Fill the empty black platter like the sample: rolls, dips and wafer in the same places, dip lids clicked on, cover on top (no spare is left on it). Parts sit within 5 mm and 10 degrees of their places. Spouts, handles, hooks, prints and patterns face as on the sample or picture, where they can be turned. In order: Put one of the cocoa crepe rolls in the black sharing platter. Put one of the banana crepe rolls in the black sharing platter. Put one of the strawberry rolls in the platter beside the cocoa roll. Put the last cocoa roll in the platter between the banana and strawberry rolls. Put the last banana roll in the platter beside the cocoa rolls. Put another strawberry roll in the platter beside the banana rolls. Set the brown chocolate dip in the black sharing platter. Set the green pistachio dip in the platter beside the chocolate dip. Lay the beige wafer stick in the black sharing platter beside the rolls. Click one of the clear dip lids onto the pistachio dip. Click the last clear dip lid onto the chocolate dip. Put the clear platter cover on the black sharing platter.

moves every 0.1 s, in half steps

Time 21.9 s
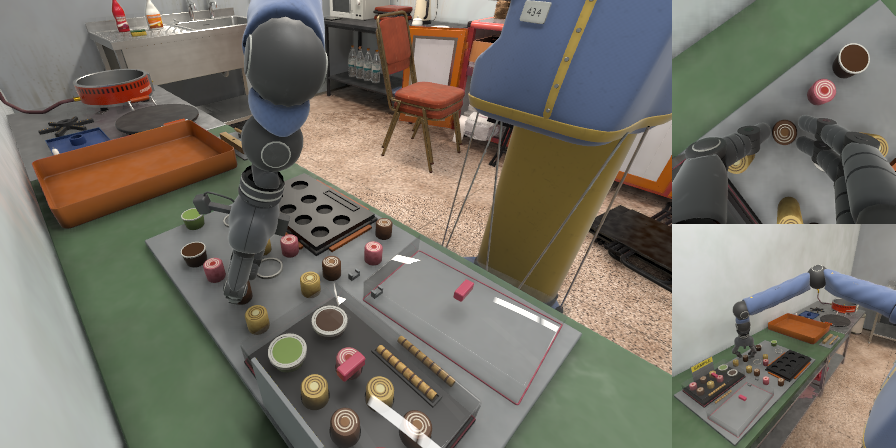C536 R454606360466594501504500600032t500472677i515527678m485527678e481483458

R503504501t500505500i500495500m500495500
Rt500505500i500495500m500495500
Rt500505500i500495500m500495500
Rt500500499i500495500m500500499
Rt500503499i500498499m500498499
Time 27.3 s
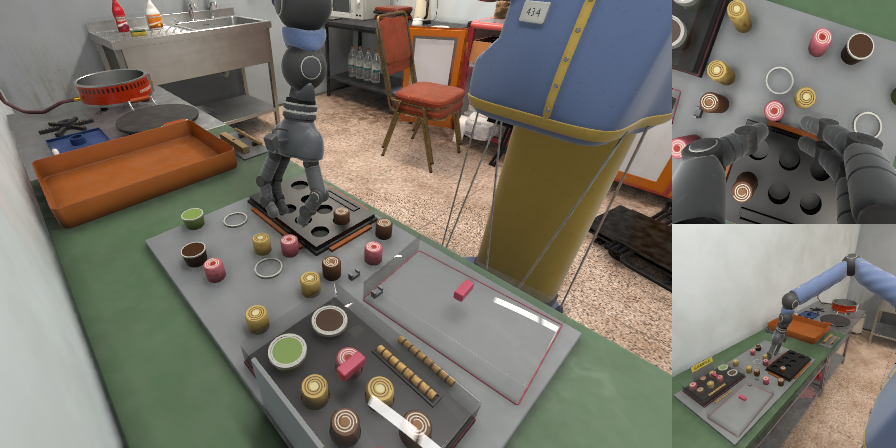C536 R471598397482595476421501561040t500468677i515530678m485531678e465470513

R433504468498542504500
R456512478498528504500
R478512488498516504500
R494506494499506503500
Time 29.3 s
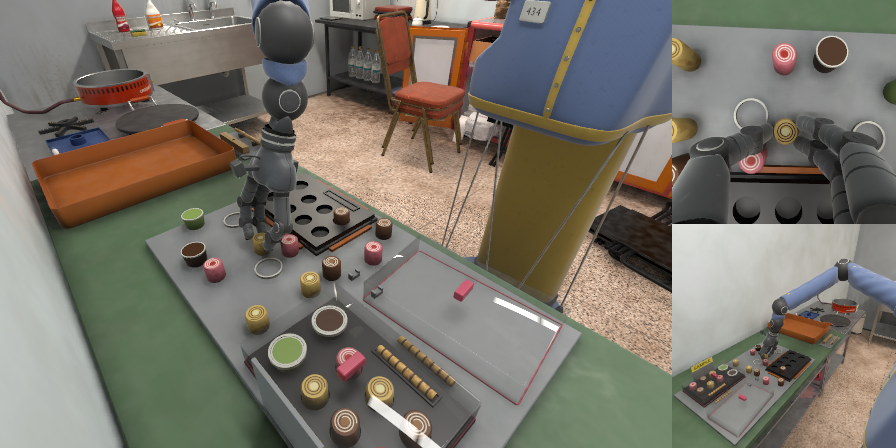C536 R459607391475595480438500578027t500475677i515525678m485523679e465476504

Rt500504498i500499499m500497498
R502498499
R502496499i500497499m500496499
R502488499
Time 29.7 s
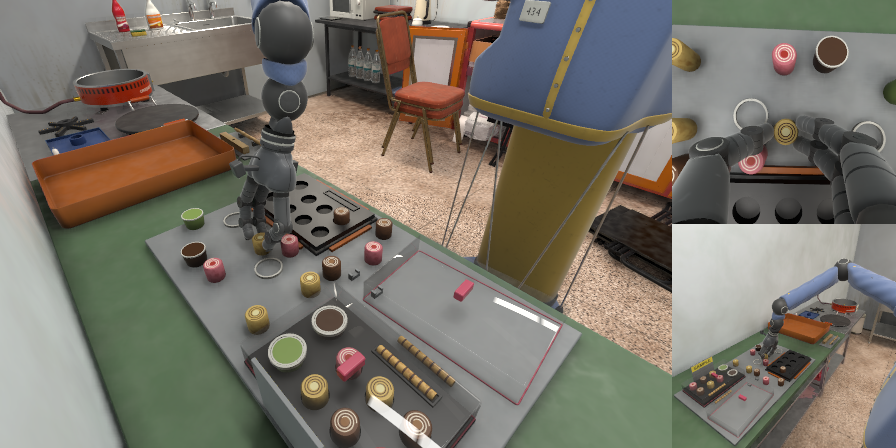C536 R459607391475595480438500578026t500476676i515525678m485523678e465476504

R504478502
R507464512500502500500
R511456526
R520464551500504500500
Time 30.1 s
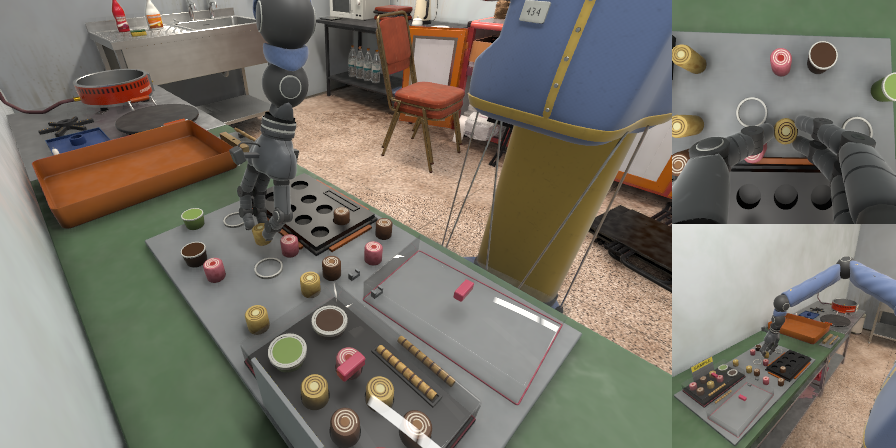C536 R460601394474595480438500579024t500476676i515523678m485522678e465473507

R529482578500508500500
R536494597500510500500e496490573
R537498602502510499500
R532502583503508501500
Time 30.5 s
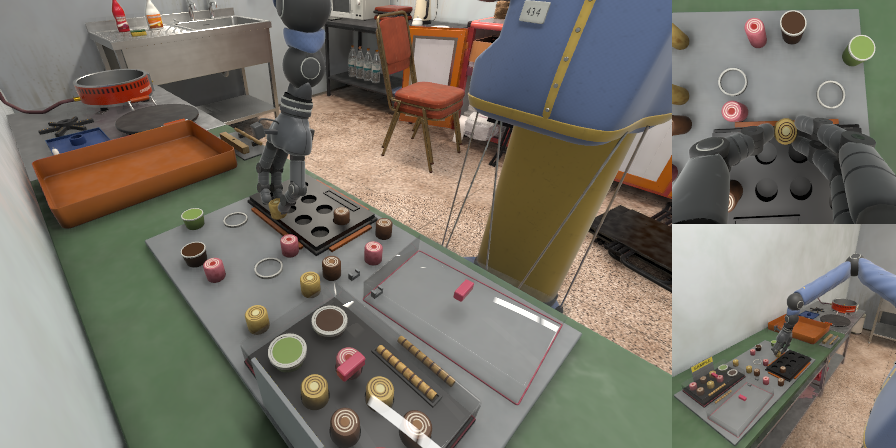C536 R467599413473594481443501583024t500476676i515523678m485522678e465470523

R523504561503506501500
R514506531
R506504510
R504500502
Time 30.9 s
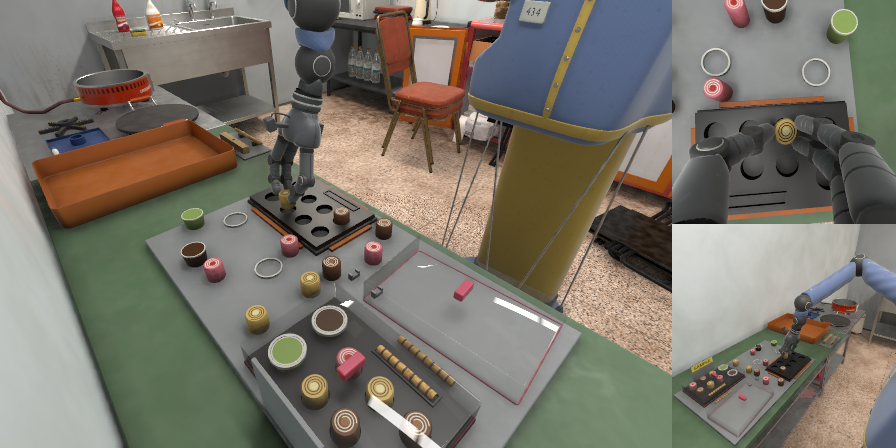C536 R470600422472594482446500584024t500476676i515523678m485522678e464471528

hold
hold
hold
R503500498500502500500
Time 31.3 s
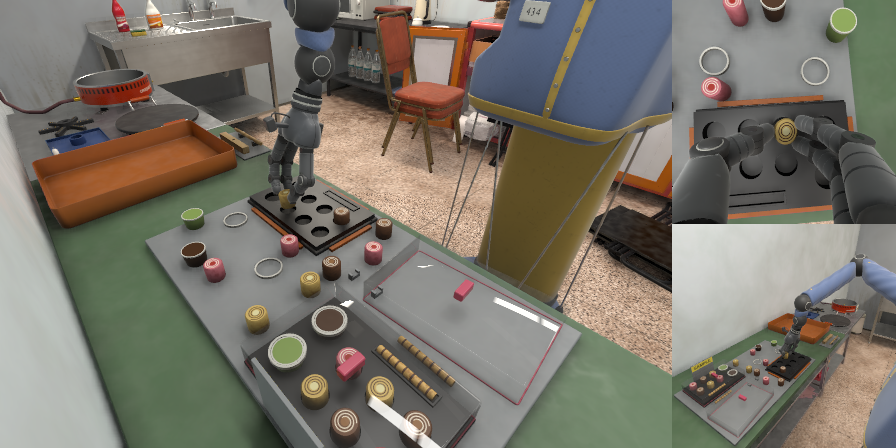C536 R470600422472595483446500584024t500476676i515523678m485522678e464471528

R505502497500504500500
R504504495500506500500
R502508496
R502512499500502500500
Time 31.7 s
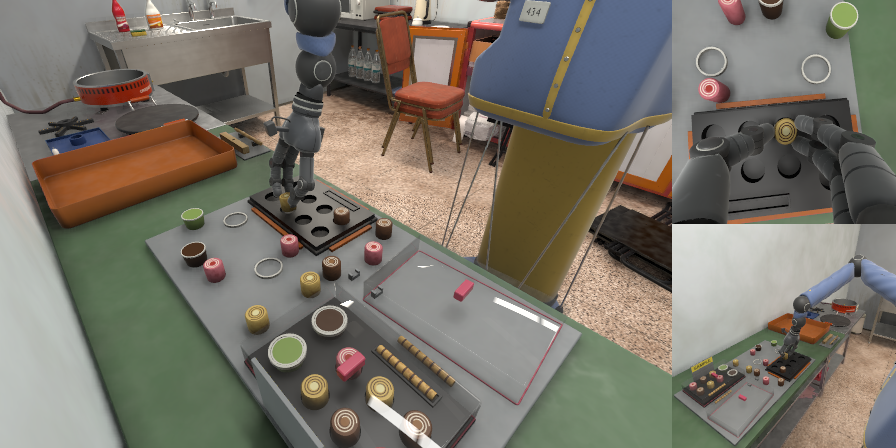C536 R470602422472595484448500586023t500476676i515523678m485522678e464472526

R503514501t500502500m500498499
R503512501t500501500i500499500m500499500
R503508501t500499500i500501500m500501500
Rt500498500i500503500m500502500
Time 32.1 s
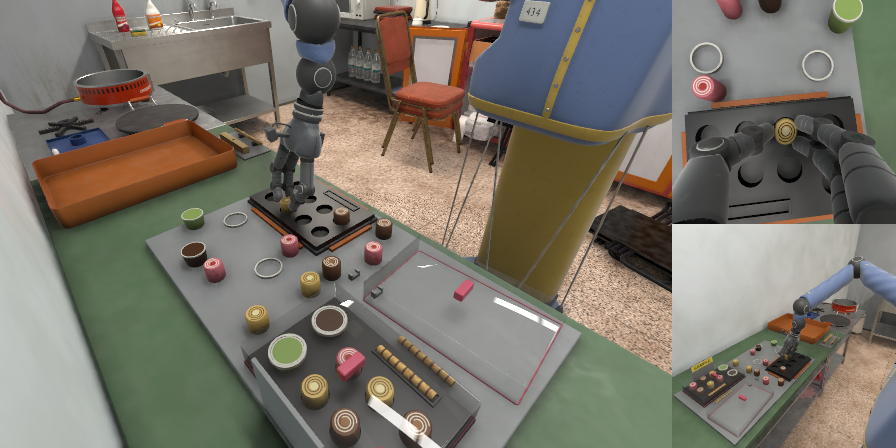C536 R470605422472595484449500586025t500476676i515523678m485523678e464474526

Rt500496500i500504500m500504500
R502498499t500496500i500505500m500505500
Ri500503500
Rt500498500i500502500m500504500
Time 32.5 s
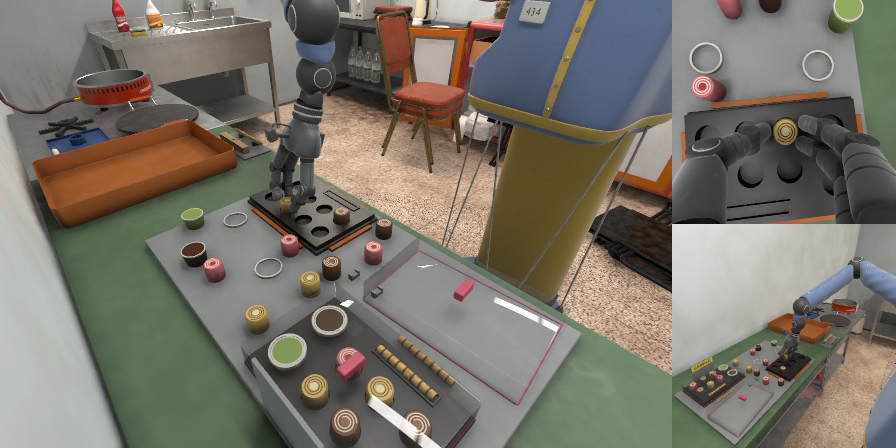C536 R470605422472595484449500586033t500471676i515528678m485527678e464474526

Rt500498500
R502488499m500501500
R501476497499504498500i500501500
R494458487497512495500e504482507
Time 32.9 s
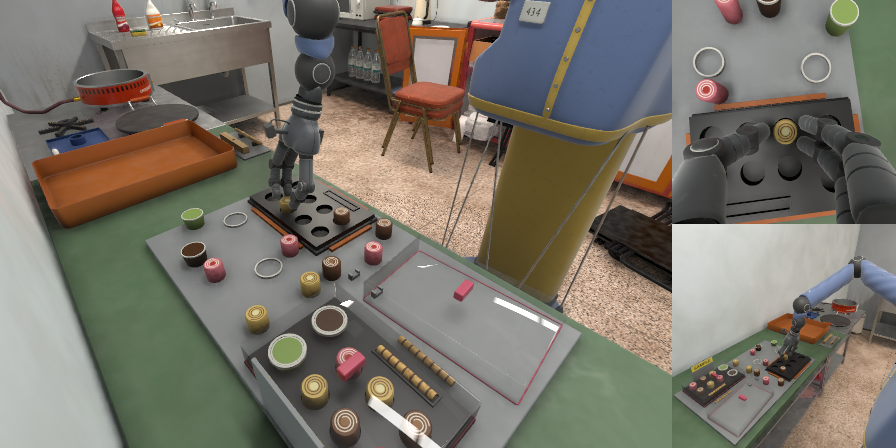C536 R469602421473595484451501587036t500470676i515529678m485529678e464473526

R485444472494520490500t500498500i500502500m500502499e505478504
R471450450490536480500e501494494
R462470434488550472500m500502500e497514483
R453486423488556470500i500501500
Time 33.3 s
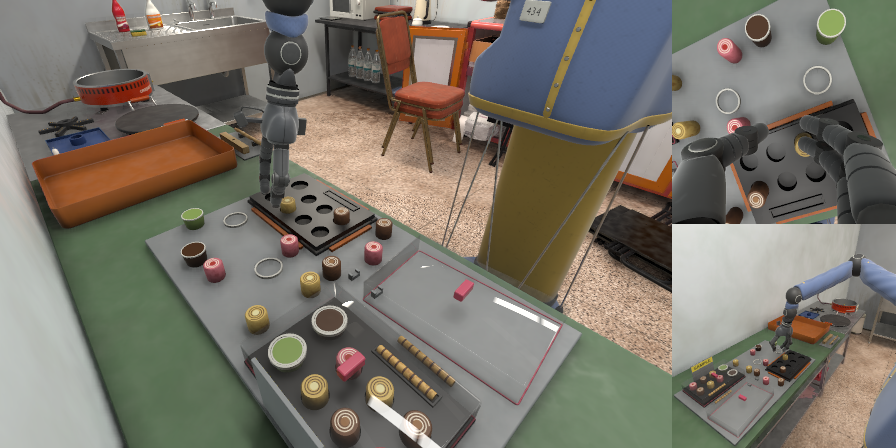C536 R462594410483597483479513597040t500468676i515530678m485531678e464471525

R450492418488560470500
R451496420490562469500
R451494420492564467500
R450494418495564465500
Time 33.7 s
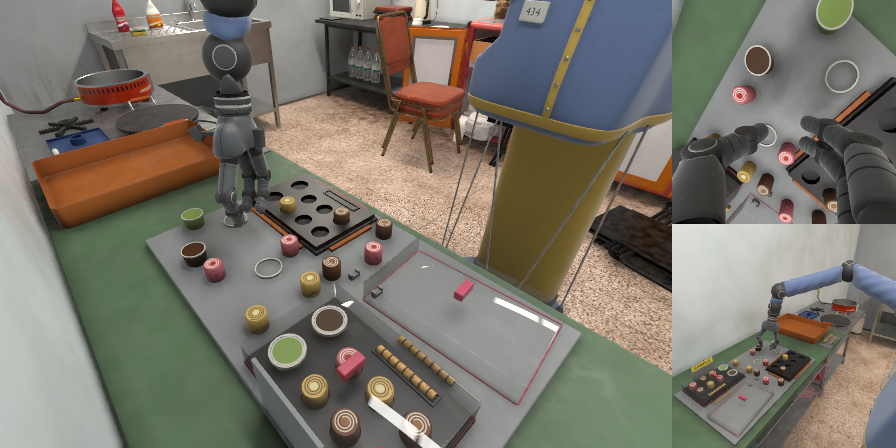C536 R451593392499598481530518594040t500468676i515531678m485531678e463479514

R451496420498562466500
R453498423502560468500e508540418
R456502428504556472500
R467514443504544479500
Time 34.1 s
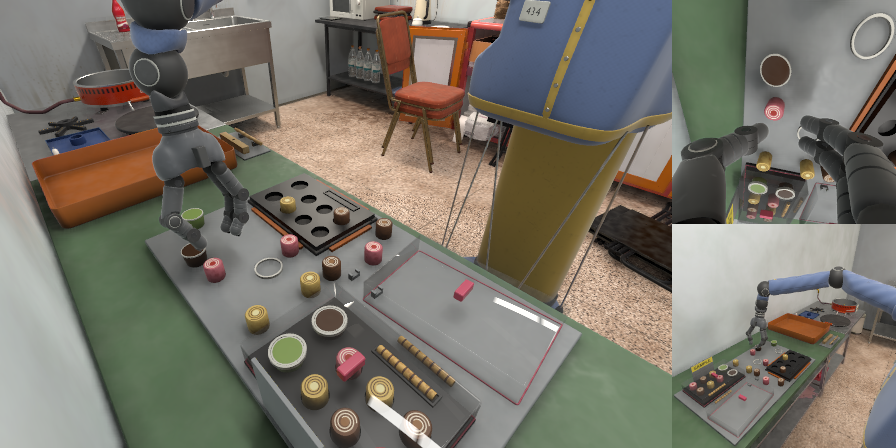C536 R441594376515597480569504572040t500468676i515531678m485531678e465487497

R479530461502530485500
R490528480500516493500
R498520492
R502506499
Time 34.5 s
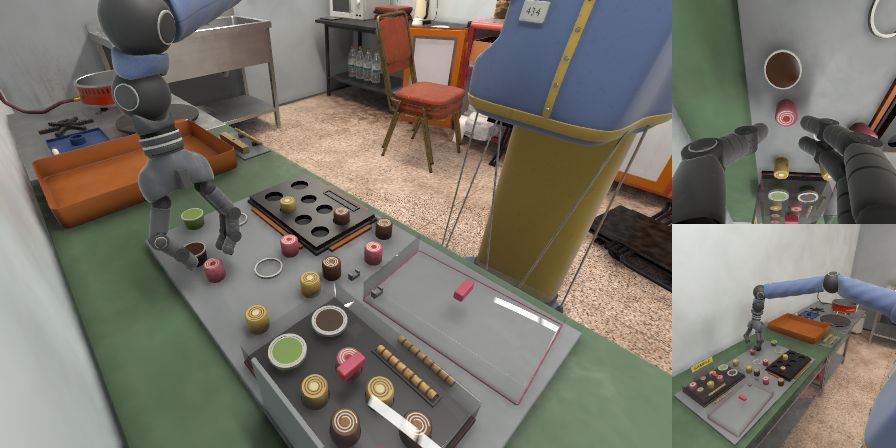C536 R438600373518596479576500565040t500468676i515531678m485531678e466493489

R504500500
R504498500500500500500
hold
hold
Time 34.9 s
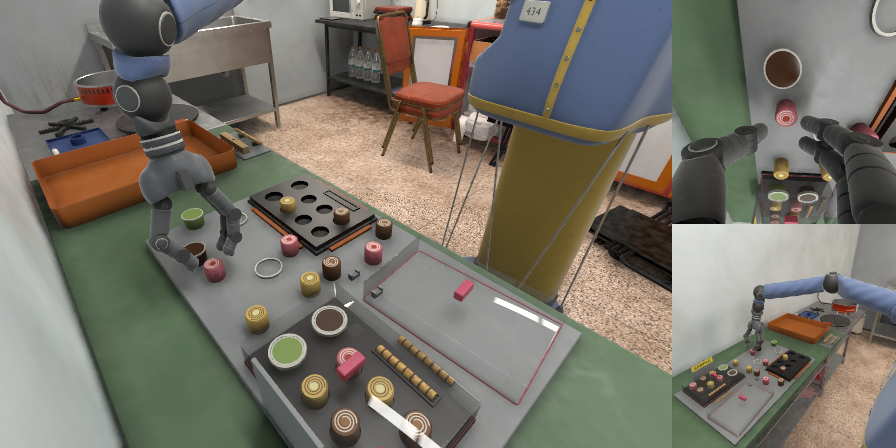C536 R439600372518596479576500565040t500468676i515531678m485531678e466494489

R501500502
R499502506
R499508506
R499514506
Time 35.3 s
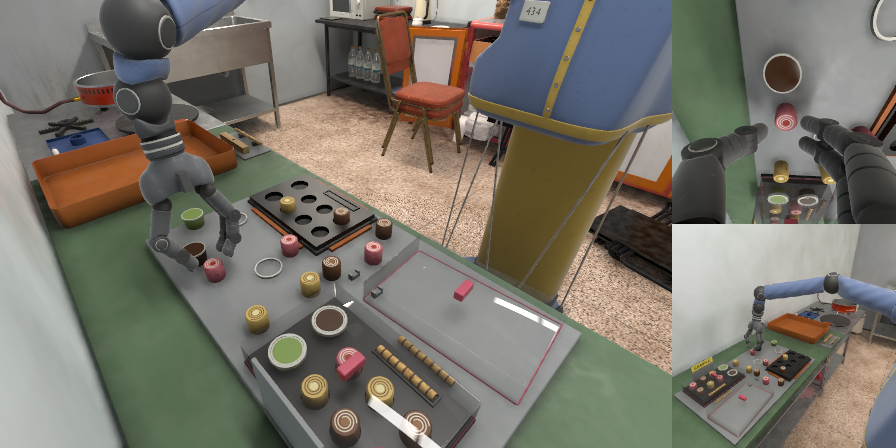C536 R438602373518596479576500565040t500468676i515531678m485531678e466494490

R501520502
R503522501t500504500i500496500m500496500
R504518500i500495500m500495500
R502510499t500504500m500495500
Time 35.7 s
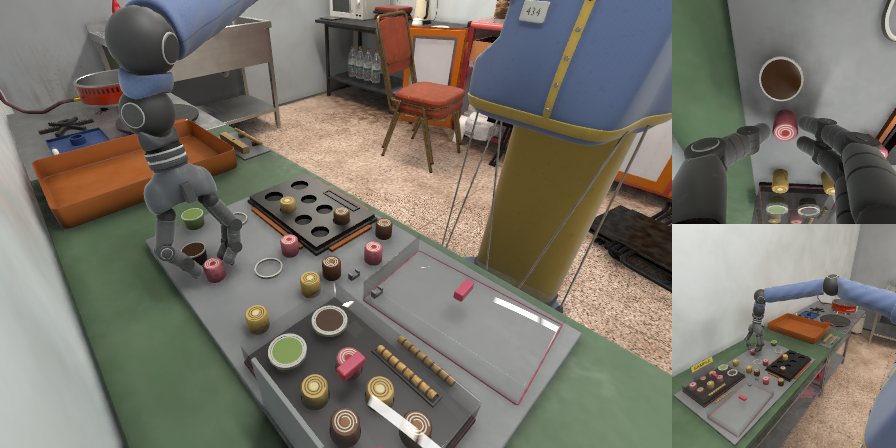C536 R438606374518596479576500565033t500471676i515527678m485528678e466497489

R502504499t500504500i500495500m500495500
Rt500504500i500495500m500495500
Rt500504500m500495500
Rt500499500i500500501m500499500
Rt500503499i500499499m500498499
hold
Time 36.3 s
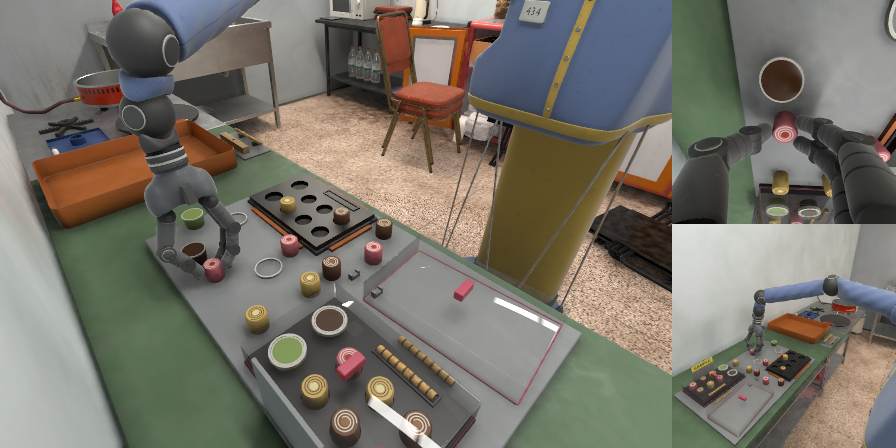C536 R438607374518596479576500565028t500473677i515524678m485524678e466498489

R503496501t500504499i500497499
R503488501m500498499
R506476501500504500500
R516456507500514500500
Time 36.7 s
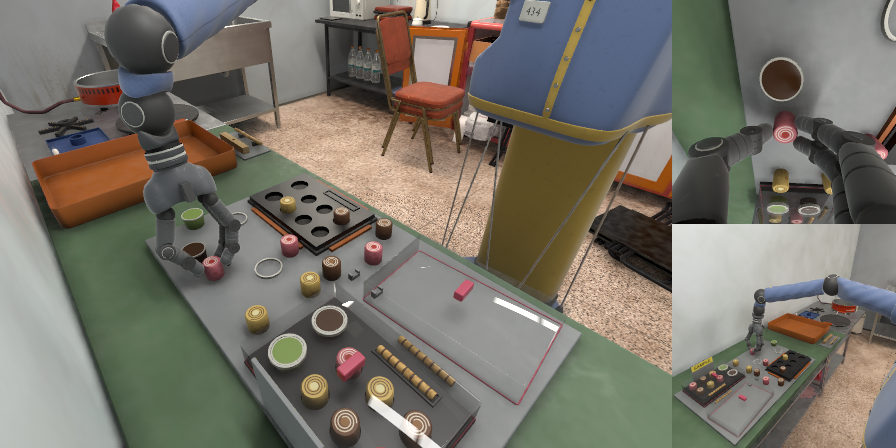C536 R438605374518596479577500564026t500475676i515523678m485524678e465497490

R527442514500526500500
R542448526500542500500
R558470533500558500500e485504575
R565488537500568500500e486516577
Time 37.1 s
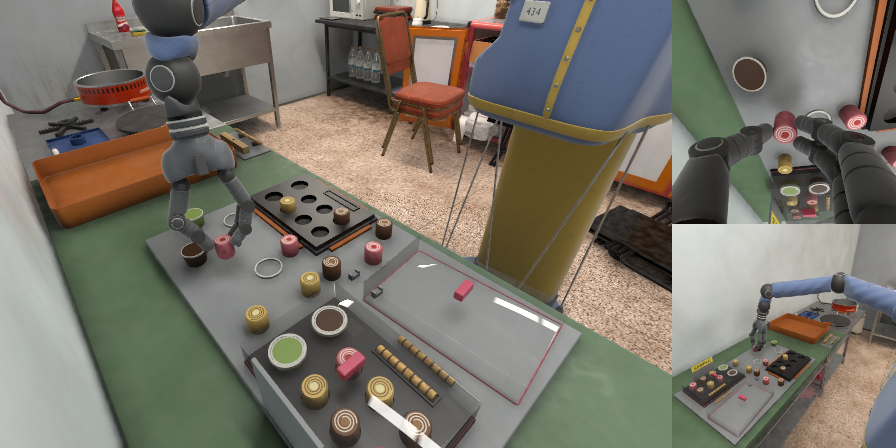C536 R446596379510596474593501538026t500475676i515523678m485523678e462495505

R570494537500570500500
R570498537501572497500
R571500536501574497500
R569498535501572497500
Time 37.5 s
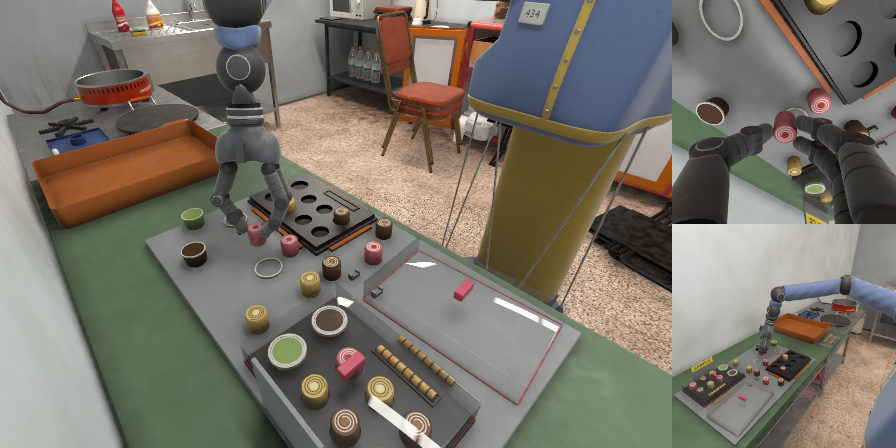C536 R460596386495596473599501485025t500475676i515523678m485523678e461499516

R569498535502570499500e499506506
R567498536502570499500e501496490
R566498535502568499500i500499500m500498500e503492477
R567500532502568499500e505470462
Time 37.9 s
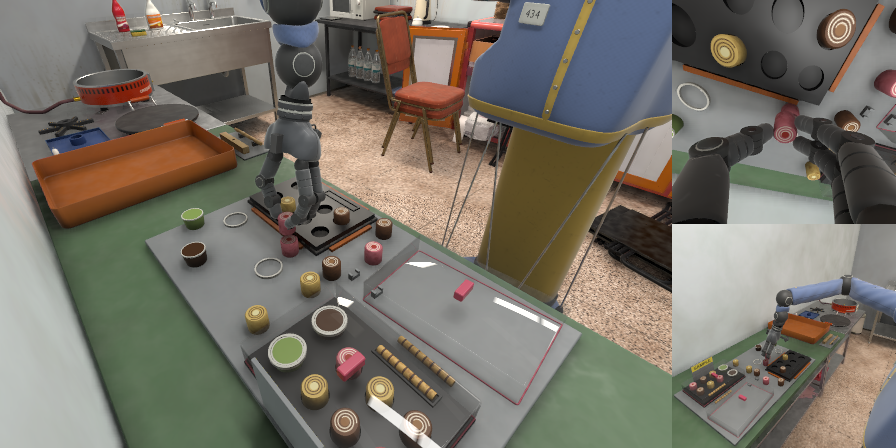C536 R473596394482596478578500438025t500475676i515523678m485523678e461499515

R563502530502566499500e511432449
R551508525502554499500e516424446
R540522523502542499500i500498499e516448453
R523520514502526499500e511466468
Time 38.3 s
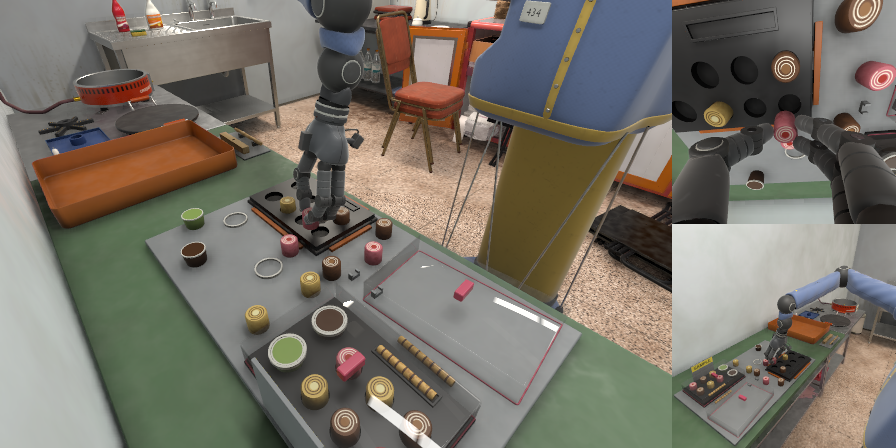C536 R484598400475596487547500412025t500475676i515523678m485523678e464485504

R511516507e505480485
R506508501502502499500e501494494
Ri500499500
hold
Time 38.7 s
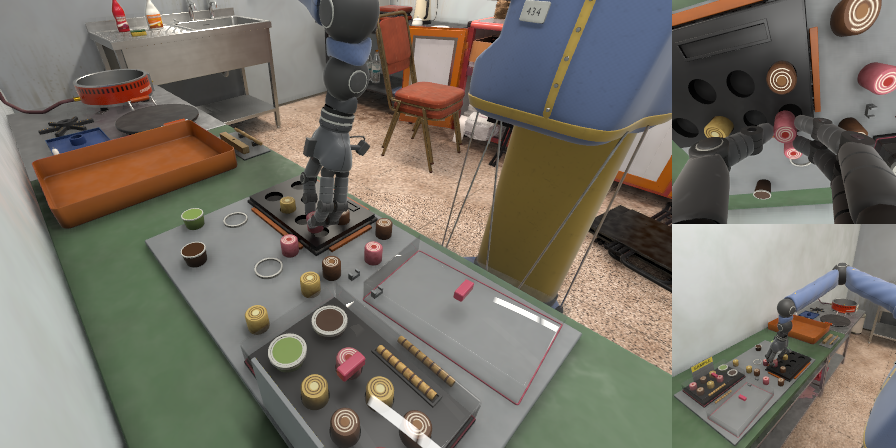C536 R485601401475596488543500410025t500475676i515523678m485523678e464482501

hold
R508498498500502500500e503492493
R512500497500504500500e506482487
R514502496500504500500e507482484
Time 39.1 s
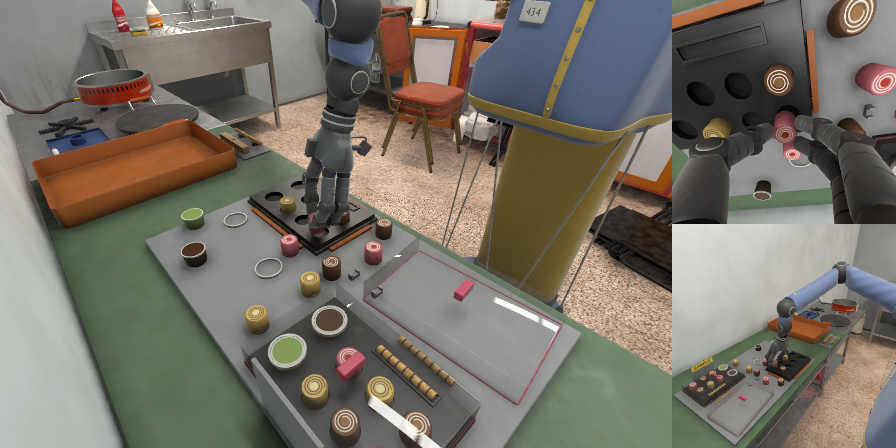C536 R486601401475596489542500409025t500475676i515523678m485523678e465479500

R512506497500504500500e507486484
R508510498e504496488
R504512500e500508496
R502508499t500501500i500499500m500499500
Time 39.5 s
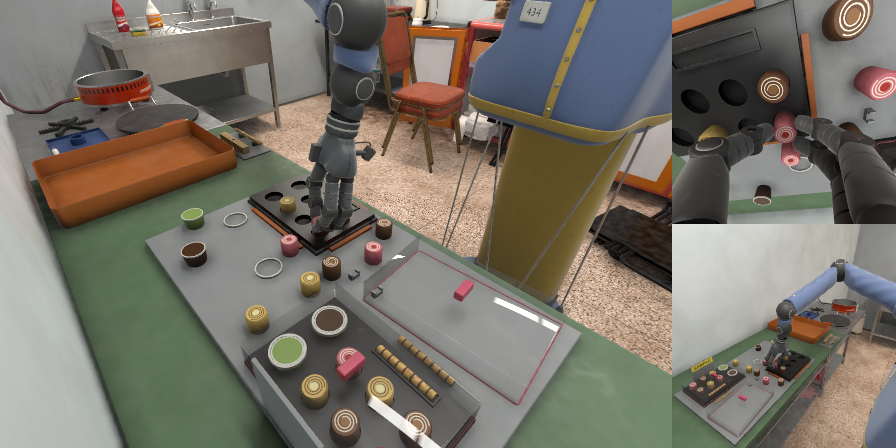C536 R488604400475596489540500408025t500475676i515523678m485523678e466478497

R502504499t500499500i500501500m500501500
Rt500498500i500502500m500502500
R504498500t500496500i500504500m500504500
Rt500496500i500504500m500504500
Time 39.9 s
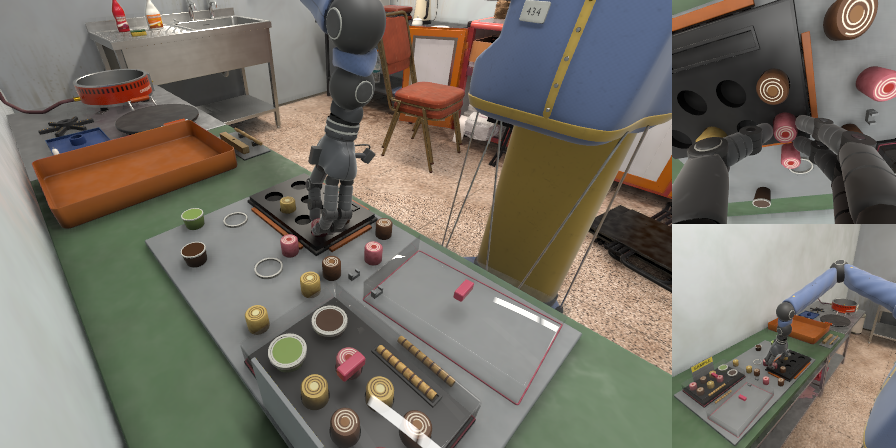C536 R488605400475596489540500408029t500473676i515525678m485525678e466478497

Ri500504500m500504500
hold
R504490500t500499500
R507480500499502498500
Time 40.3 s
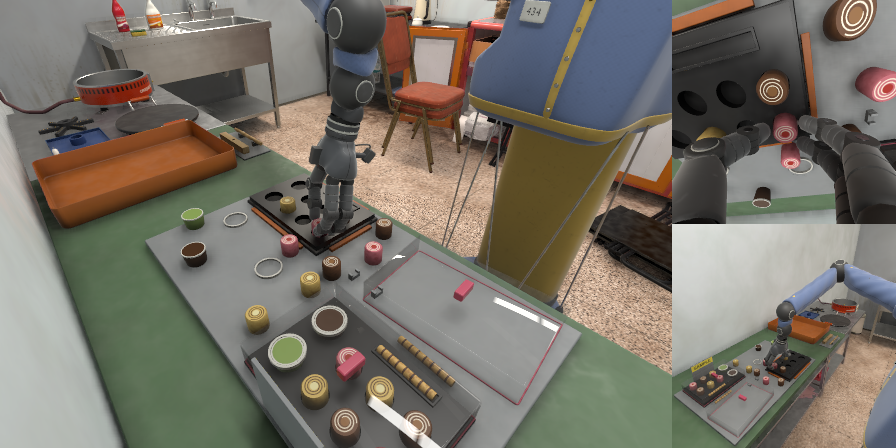C536 R488604400475596489540500408035t500470676i515528678m485529678e466478497

R522462501499510491500
R540454501499520484500t500498500i500502500m500502500
R568462503501534471500
R592480505502544461500e500496504
